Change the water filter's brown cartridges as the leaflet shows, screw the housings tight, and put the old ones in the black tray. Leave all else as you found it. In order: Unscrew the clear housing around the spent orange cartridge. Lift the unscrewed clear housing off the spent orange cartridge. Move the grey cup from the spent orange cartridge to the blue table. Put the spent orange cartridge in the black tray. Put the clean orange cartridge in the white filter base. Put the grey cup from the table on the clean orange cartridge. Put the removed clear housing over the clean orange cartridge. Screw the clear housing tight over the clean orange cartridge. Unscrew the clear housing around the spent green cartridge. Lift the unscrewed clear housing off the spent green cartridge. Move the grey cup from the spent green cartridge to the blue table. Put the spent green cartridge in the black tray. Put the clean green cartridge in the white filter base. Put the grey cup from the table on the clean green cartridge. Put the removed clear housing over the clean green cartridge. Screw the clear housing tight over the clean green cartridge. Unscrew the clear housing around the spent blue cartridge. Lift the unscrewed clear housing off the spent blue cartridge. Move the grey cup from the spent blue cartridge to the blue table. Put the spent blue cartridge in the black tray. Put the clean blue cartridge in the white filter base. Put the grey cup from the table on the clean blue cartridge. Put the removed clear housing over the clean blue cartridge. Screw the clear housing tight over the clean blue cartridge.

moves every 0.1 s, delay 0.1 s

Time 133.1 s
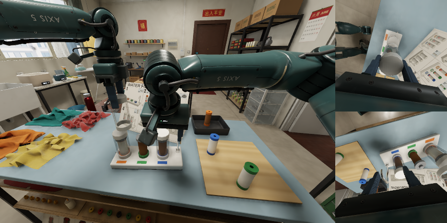C528 R497562319504594534401501511063e569512304 L454540336500600500495500600055e412497275 E495528

R457501520 L450496497
R460504521 L451497497e478504486
R467508521 L456497497500499501500
R480510517 L467497498
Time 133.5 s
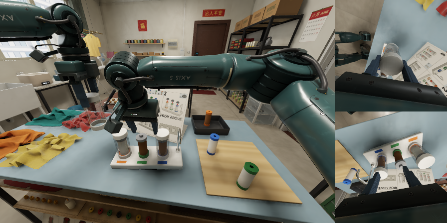C528 R478563327505594534401501511063e550514306 L432539335500600500495500600055e400499268 E495528

R490510513 L477498499
R497506508 L489499499
R500502503501500500500
R500500500 L500499500
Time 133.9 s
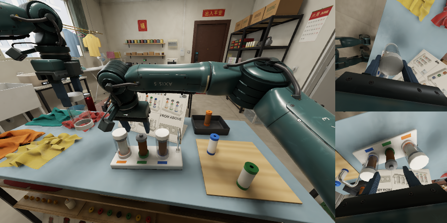C528 R472567333504594534401501511063e544517306 L421538334500600500494500600055e396500265 E495528

hold
R500501501
R501509504
R501518508
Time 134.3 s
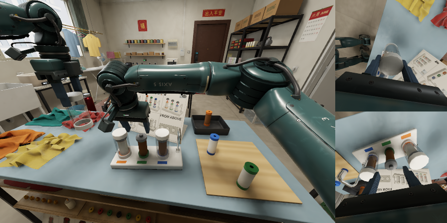C528 R472567333504594534401501511063e544517306 L421538334499600500494500600055e396500266 E495528

R501522509
R501521509
R501517507
R501511505
